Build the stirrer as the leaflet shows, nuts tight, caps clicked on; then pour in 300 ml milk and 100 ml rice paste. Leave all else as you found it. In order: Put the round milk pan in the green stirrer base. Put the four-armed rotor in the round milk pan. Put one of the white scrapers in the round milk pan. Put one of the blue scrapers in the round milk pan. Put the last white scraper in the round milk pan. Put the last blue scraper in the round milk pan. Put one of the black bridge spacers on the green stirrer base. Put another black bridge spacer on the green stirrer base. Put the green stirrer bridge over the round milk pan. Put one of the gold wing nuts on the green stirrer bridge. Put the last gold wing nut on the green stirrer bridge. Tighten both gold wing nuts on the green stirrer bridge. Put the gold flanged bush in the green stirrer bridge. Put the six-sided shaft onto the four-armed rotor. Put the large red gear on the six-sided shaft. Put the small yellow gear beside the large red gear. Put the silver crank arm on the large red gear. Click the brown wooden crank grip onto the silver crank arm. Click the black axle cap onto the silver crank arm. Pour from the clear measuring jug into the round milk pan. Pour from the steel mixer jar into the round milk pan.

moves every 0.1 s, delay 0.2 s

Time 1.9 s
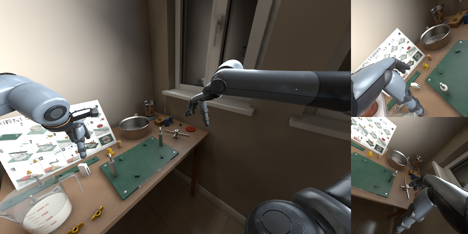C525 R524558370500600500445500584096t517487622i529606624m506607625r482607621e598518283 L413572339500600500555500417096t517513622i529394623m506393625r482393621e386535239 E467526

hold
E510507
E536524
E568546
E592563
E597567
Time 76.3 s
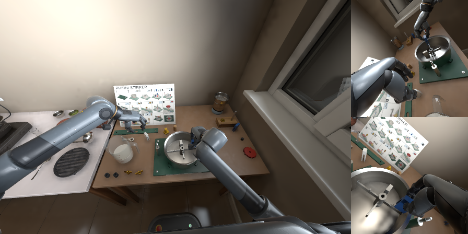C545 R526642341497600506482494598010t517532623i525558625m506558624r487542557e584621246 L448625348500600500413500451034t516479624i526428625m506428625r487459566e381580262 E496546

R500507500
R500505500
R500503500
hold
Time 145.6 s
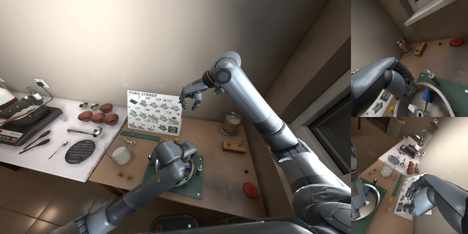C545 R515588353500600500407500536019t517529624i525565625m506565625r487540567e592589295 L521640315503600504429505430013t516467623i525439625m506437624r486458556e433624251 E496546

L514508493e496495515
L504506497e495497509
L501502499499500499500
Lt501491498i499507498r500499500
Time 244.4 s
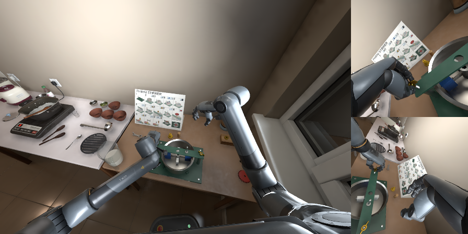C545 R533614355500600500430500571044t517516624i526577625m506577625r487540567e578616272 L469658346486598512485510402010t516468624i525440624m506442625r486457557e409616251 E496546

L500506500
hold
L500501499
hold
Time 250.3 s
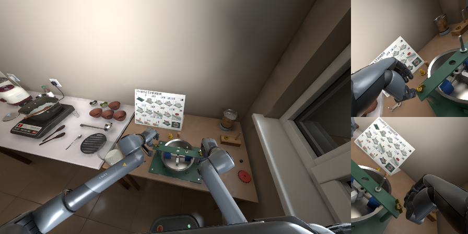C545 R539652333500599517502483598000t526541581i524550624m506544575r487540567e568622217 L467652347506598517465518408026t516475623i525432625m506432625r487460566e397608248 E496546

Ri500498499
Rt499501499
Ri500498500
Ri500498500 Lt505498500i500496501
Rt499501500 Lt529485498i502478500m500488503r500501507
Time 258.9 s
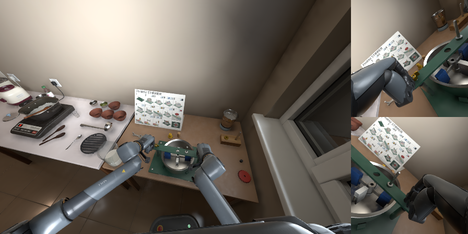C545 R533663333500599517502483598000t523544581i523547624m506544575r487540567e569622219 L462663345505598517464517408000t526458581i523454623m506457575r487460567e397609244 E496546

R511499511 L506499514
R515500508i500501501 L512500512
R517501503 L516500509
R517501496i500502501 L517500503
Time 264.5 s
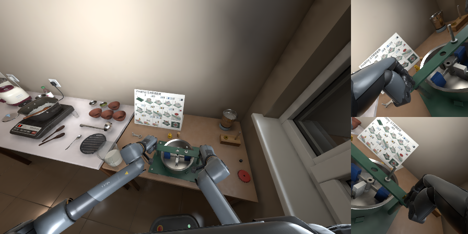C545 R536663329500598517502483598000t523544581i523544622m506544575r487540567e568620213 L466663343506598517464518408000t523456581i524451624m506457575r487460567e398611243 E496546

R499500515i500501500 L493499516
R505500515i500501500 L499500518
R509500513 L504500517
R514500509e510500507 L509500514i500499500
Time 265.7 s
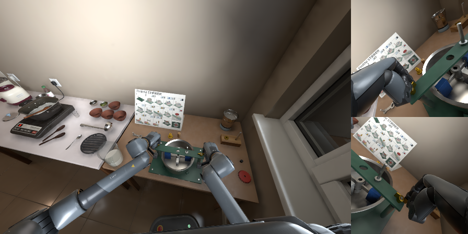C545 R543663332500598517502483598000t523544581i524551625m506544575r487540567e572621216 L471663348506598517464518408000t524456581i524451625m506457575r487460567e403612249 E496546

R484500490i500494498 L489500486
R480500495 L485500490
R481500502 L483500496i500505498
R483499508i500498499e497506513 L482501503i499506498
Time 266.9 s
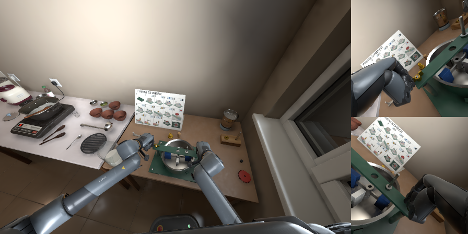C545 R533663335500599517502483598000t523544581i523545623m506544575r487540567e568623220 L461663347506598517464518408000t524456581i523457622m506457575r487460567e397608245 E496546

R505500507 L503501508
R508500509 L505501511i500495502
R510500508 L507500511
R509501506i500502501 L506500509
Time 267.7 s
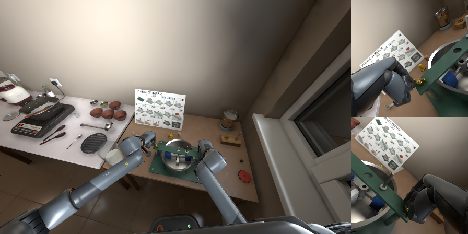C545 R537663338500599517502483598000t523544581i523545623m506544575r487540567e570623223 L463663351506598517464518408000t524456581i523460620m506457575r487460567e399609250 E496546

R508501502i500505502 L507501505
R512501502 L511501506i501492503
R515501501 L514500505
R516501500 L516500503
R514501500i500503501 L515500501
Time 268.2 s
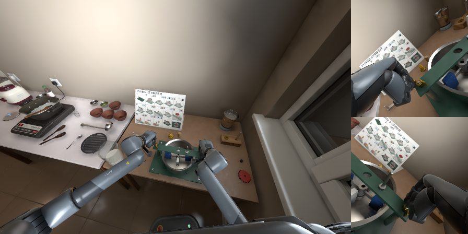C545 R539663338500599517502483598000t523544581i523547624m506544575r487540567e573623223 L465663352506598517464518408000t524456581i523463618m506457575r487460567e401610251 E496546

R513501500500501499500 L514500500i501489506
hold
Ri500501500
R513501501 L512500500i501490505
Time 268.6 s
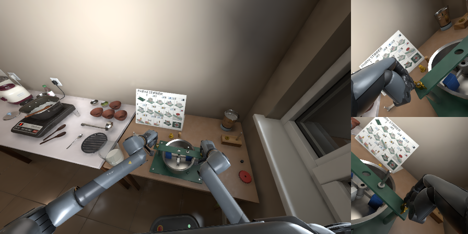C545 R541663337500598517502483598000t523544581i524549624m506544575r487540567e574622221 L467663352505598517465518408000t524456581i523464617m506457575r487460567e403611251 E496546

R516501498 L506499500
R518501495 L500497500
R517501495 L498490501i501490505e490492502
L499482500e489489504
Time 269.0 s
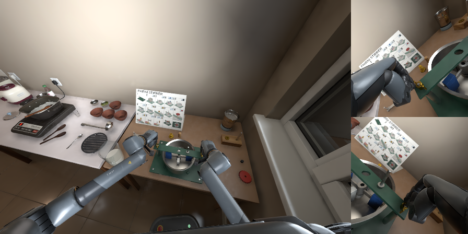C545 R541663336499598517502483598000t523544581i524549625m506544575r487540567e574622221 L467663352506598517464518408000t523456581i523463619m506457575r487460567e402610251 E496546

R514502497i500497499 L501471499i500498501e489488504
Ri500496499 L502465498e489489504
Ri500495498 L503475498
R514502498i499493498
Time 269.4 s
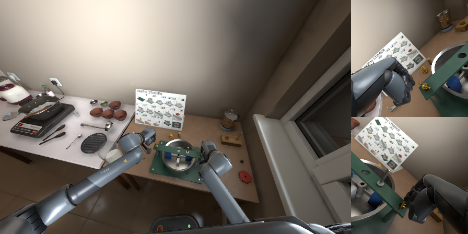C545 R541663335499598517502483598000t523544581i524552625m506544575r487540567e574621219 L465656352506598517465518408000t524456581i523453623m506457575r487460567e398606251 E496546

Ri499494498
Ri499491497
Ri499492497
Ri499491497
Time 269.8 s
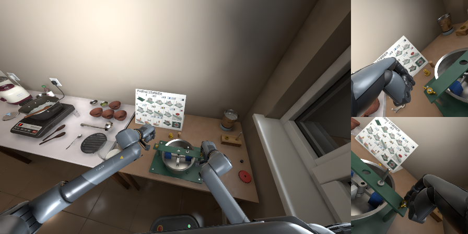C545 R541663335499598518502482598000t523544581i524554626m506544575r487540567e574621219 L464650352506598517465518408000t524456581i523453623m506457575r487460567e396604252 E496546

Ri499491497 L504499499
Ri499489496 L506498499
Ri499488496
Ri499488495
Ri499487495 L504499499
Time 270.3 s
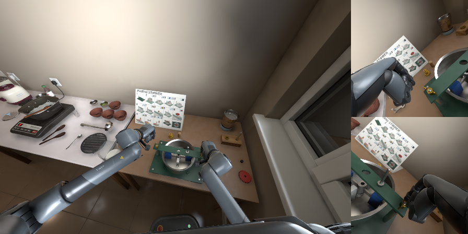C545 R541663335499598518502482598000t523544581i524553626m506544575r487540567e574621219 L465650352506598517465518408000t524456581i523453623m506457575r487460567e396604252 E496546

Ri499486494
R514501498i499485494
R510501502i499486495
R506499506i499486494
R504493506i499487494
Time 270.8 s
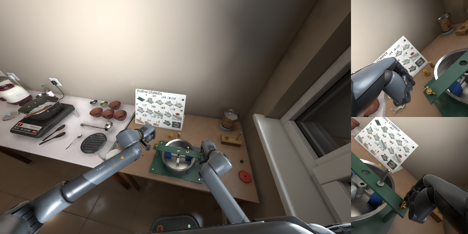C545 R541663336499598518502482598000t523544581i524550625m506544575r487540567e574622220 L465650352506598517465518408000t524456581i523453623m506457575r487460567e396605252 E496546

R504484504
R503472502 L501499499
R501464500i499490495
R498473500500499500500i500501501 L499500499
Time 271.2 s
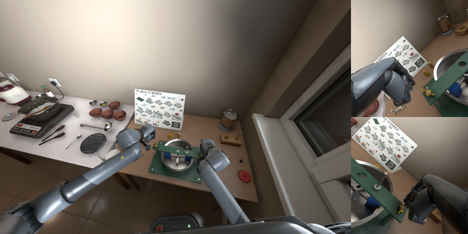C545 R540658338500599517503483598000t523542581i523544622m506544575r487540567e572623223 L464650352506598517465518408000t524456581i523453623m506457575r487460567e395605253 E496546

R498489500t501502499i500504502 L497500499
Ri500505502 L498500500
Rt500502499i500502501
R500500500
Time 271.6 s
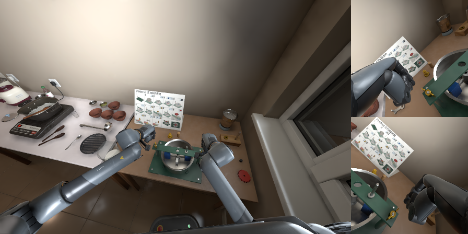C545 R539649339500598517502483598000t523542581i523545623m506544575r487540567e572623225 L464649352506598517465518408000t524456581i523453623m506457575r487460567e394604252 E496546

Rt500501505i501506502
R501500500t499496523i502523505 L501500500
Rt496475540i504542503
Rt494451536i504542500
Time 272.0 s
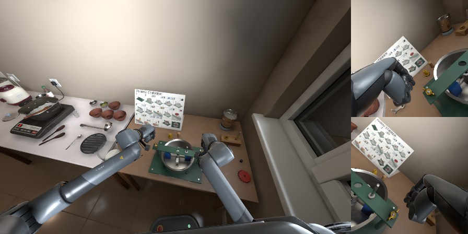C545 R539649339500598517502483598000t523544583i524551625m506544575r487540567e572623225 L464649352506598517465518408000t524456581i523453623m506457575r487460567e394604252 E496546

Rt495449519i503536496
Rt498467503i502522495
Rt499486498
Rt500494498
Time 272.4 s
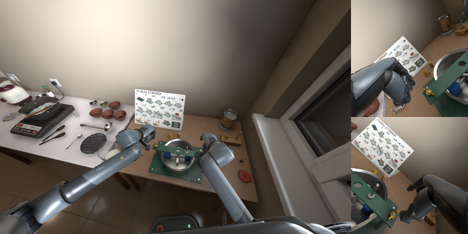C545 R540650339500598517502483598058t517496624i528598626m506544575r487540567e572623225 L464649352506598517465518408000t524456581i523453623m506457575r487460567e394604252 E496546

Rt500497499
R502499500t500507501i500499500 L501499500500501500500
R506496504t500514502i499493500 L500494500499502500500
R513494509t500516498i499490500 L496488499497504501500
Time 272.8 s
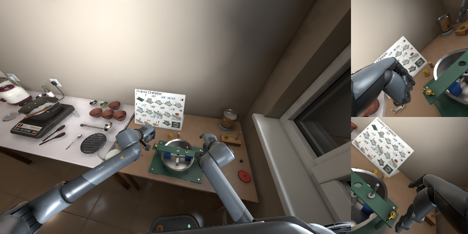C545 R540649339500598517502483598069t517488622i529602625m506544575r487540567e573623225 L464649352506598517464518408000t524456581i523453623m506457575r487460567e394604253 E496546

R525497518t500513494i499492499 L488481498494508502500
R536502526t500511487i499492493e519497519 L481478497493511503500
R542509530499502500500t500511486i499490487e520496523 L474481496492513504500
R543514531497503500500t500504493i499489485 L472487495492512504500
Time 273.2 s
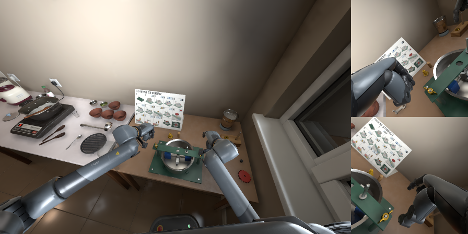C545 R548648344500599517502483599044t517507620i528590625m506544575r487540567e578622231 L460643351505599511456512411000t524456581i523453623m506457575r487460567e387594257 E496546

R544518531495505500500t500504496i500496493 L477493495494509503500
R543519531494506500500t500502498i500496495 L485498497496506502500
R542521530494507500500t500502499i500499500 L492500499
R541523530494507501500t500506499i499494498m500500498r500501498
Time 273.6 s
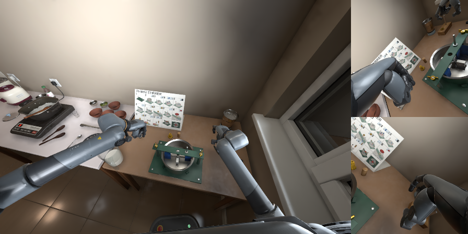C545 R564654356501599512506488599031t517514609i527579611m506544575r487540567e583621239 L451639349501600501443502418000t524456581i523453623m506457575r487460567e381584258 E496546

R540526530494506501500t500501500i500501500m500501500r500501500
R539528528495505500500t500504499i500497499m500500499r500500499
R536531525t500498500i500501500m500500501r500500501
R531531521t500498500
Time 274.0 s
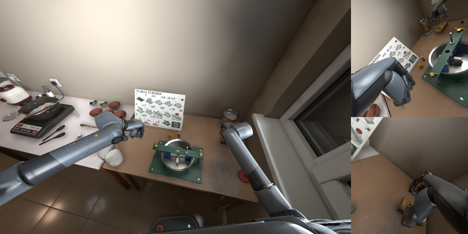C545 R582664369500600502516498599024t517519608i527575609m506544574r487541566e585619254 L449639348500600500441500419000t524456581i523453623m506457575r487460567e380582258 E496546

R521526515i500501500r500500501
R511518508
R504510502
hold
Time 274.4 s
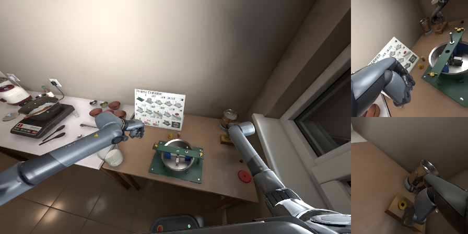C545 R596677379500600500518500598026t517517608i527576609m506544575r487541567e585615267 L449639348500600500441500419000t524456581i523453623m506457575r487460567e380582258 E496546

hold
hold
hold
hold
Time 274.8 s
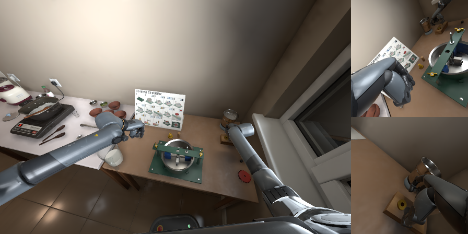C545 R597679379501600500518500598027t517517608i527576609m506544575r487540567e585615267 L449639348500600499441500419000t524456581i523453623m506457575r487460567e381582258 E496546

hold
L499500500
L497500500
hold
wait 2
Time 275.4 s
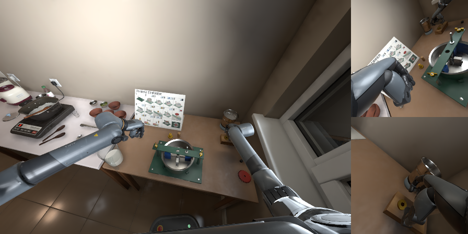C545 R597679379501600500518500598027t517517608i527576609m506544575r487540567e585615267 L448639348500600499441500419000t524456581i523453623m506457575r487460567e380582258 E496546

R501507501500503500500
R501515501500506501500
R501523501500507501500
R502527501499506500500
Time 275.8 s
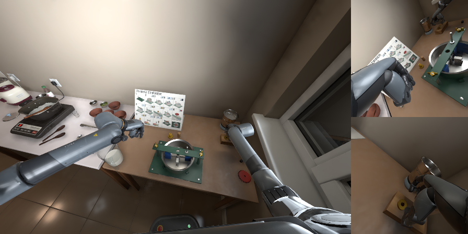C545 R597681379500600500521500598027t517517608i527576609m506544575r487540567e583616268 L448639349500600500441500419000t524456581i523453623m506457575r487460567e380582258 E496546

R502522501
R500514500
R500507499501500500500
hold
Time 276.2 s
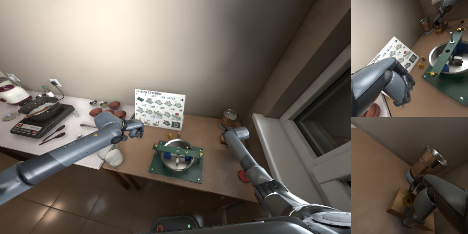C545 R598691379500600499527501596027t517517608i527576609m506544575r487540567e579616272 L448639348500600499441500419000t524456581i523453623m506457575r487460567e380582257 E496546

hold
Rt500503500i500497500
Rt500505500i500495500
hold
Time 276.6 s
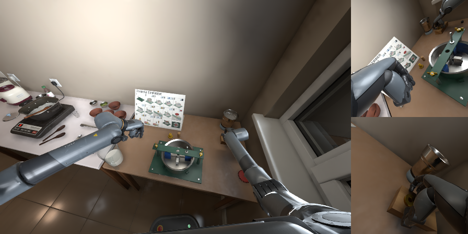C545 R598691380500600500527500596027t517517607i527576609m506544575r487540567e579616272 L448639349500600500441500419000t524456581i523453623m506457575r487460567e380582258 E496546

Ri500495500
Rt500502500i500495500
hold
Rt500502500i500496500
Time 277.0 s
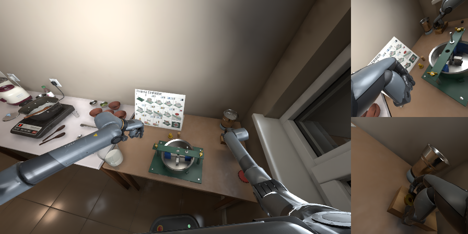C545 R598691380500600500527500596019t517521607i526570608m506544575r487540567e579616272 L448639349500600500441500419000t524456581i523453623m506457575r487460567e380582258 E496546

Rt500503501i500496501
Rt500504501i500498501
Rt500501500i500499500
Rt501504499i500496498m500500498r500500498
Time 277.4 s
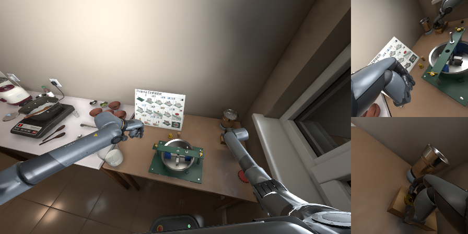C545 R598691380500600500527500596016t517523608i526566609m506544575r487540567e579616272 L448639349500600500441500419000t524456581i523453623m506457575r487460567e380582258 E496546

Rt501508497i500492496m500500497r500500497
hold
Rt500509498i499490496m500500497r500500497
Rm500500497r500500497
Rm500500497r500500497
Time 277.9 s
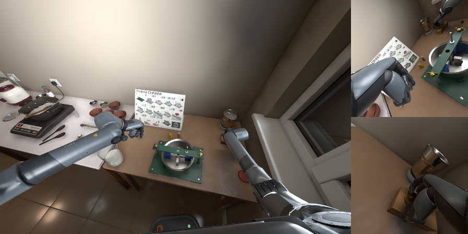C545 R598691380500600500527500596014t518524607i526566609m506544572r487540564e579616272 L448639349500600500441500419000t524456581i523453623m506457575r487460567e380582258 E496546

Rt501508498m500500497r500500497
hold
R500500500m500500497r500501497
R500496499
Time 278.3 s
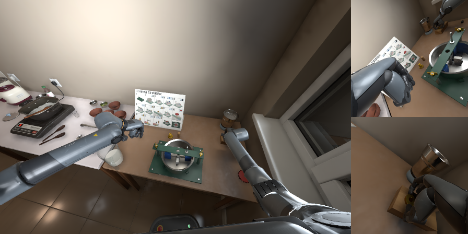C545 R598691380500600500527500596014t517525607i526566609m506544568r487541560e579616272 L448639349500600500441500419000t524456581i523453623m506457575r487460567e380582258 E496546

R496485498t502506498i499491496m500500497r500501498
R491473497t502503499i500494498r500501498
R478465494m500501498
R467463490t501504498i499494497r500501499
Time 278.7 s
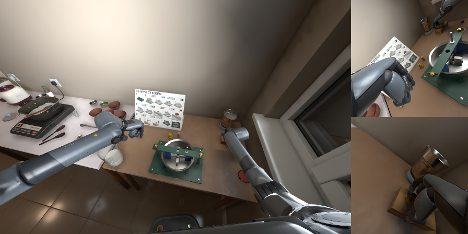C545 R596689379500600500527500596014t516525608i526566609m506544565r487542558e580616270 L448639348500600499441500419000t524456581i523453623m506457575r487460567e380582257 E496546

R458466488t501505498i500493496
R454469487t501506498i500492496e492507486
R453472486t501507498i499491496
R452474485i499490495
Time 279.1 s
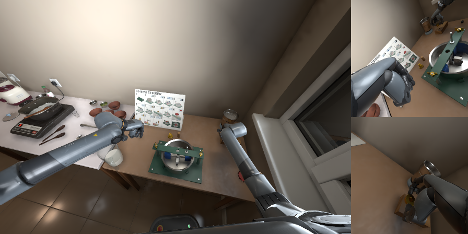C545 R584674375500600500528500596014t517525608i526566609m506545564r486543556e578620262 L448639349500600499441500419000t524456581i523453623m506457575r487460567e380582258 E496546

R450477484t501508497
R449478484
R449479483
R449480482e489503498
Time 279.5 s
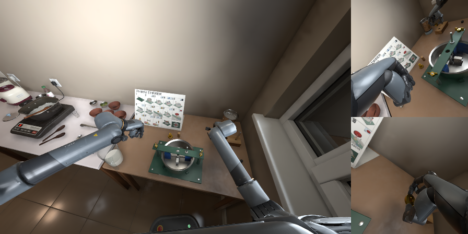C545 R563663369500600501528499596014t517525608i526566609m506545563r486543556e573623257 L448639348500600499441500419000t524456581i523453623m506457575r487460567e380582258 E496546

R449483481499500500500e495501501
R449485480e492501502
R448487479e494500505
R448490478e493500505
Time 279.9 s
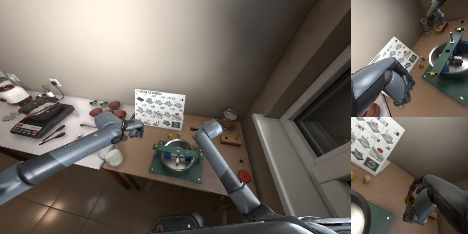C545 R542654361500600500528500596014t517525608i526566609m506545563r486543556e568624255 L448639348500600499441500419000t524456581i523453623m506457575r487460567e380582258 E496546

R449496476e495499506
R451502474e498498509
R458513474e499499505
R466524476e495502497
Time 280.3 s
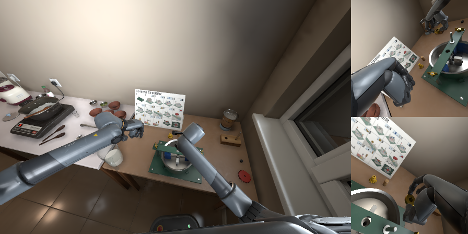C545 R519650351500600500528500596014t517525608i526566609m506545563r486543556e565625257 L448639348500600499441500419000t524456581i523453623m506457575r487460567e380582257 E496546

R478526483499500501500e494503493
R489522489e497502493
R496512495
Rt502504498i499492496 L500500500
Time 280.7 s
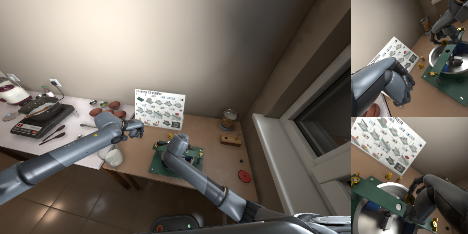C545 R505658342500600500528500596014t517525608i526566609m506545563r486543556e563625257 L448639348500600499441500419000t524456581i523453623m506457575r487460567e380582258 E496546

Rt502502499i500495497
R501500500
Rr500500501
R500500500t500502499m500500501
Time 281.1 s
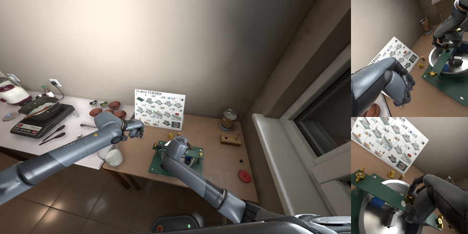C545 R503662340500600500528500596014t518525608i526566609m506545563r486543556e563625256 L448639348500600499441500419000t524456581i523453623m506457575r487460567e380582257 E496546

hold
hold
R499505501494500500500e500498511
R498509501489500500500e500495519
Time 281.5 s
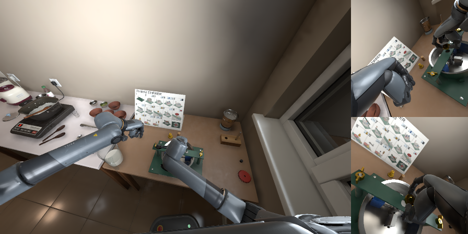C545 R504662340500600500528501596014t518525608i526566609m506545564r486543557e563625256 L448639348500600499441500419000t524456581i523453623m506457575r487460567e380582257 E496546

R499509501489500500500i500494498e498496516
R499508501493500500500t501504499i500493498m500500499
R499506500497500500500t501503499i500494498r500500499
R500503500t501502499
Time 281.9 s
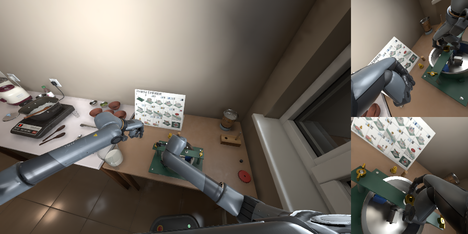C545 R503665340500599488528512595014t518525608i526566609m506545564r486543557e563624261 L448639348500600500441500419000t524456581i523453623m506457575r487460567e380582257 E496546

R501502501
R501501502m500500501r500500501
R501501502503500499500t500502499
R500501501507500498500
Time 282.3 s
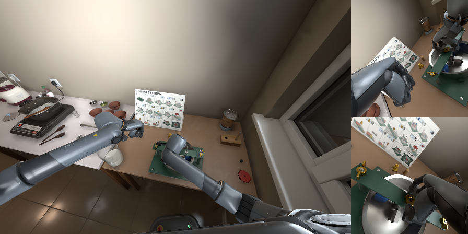C545 R503667341500599485528514595014t518525608i526566609m506545564r486543556e562624262 L448639349500600500441500419000t524456581i523453623m506457575r487460567e380582258 E496546

R500500499509500498500t500503499
R500500498509500497500t500505498m500500499r500500499
R500502498508500498500i500494497
R500503498505500499500t501503499i500495498e500502492
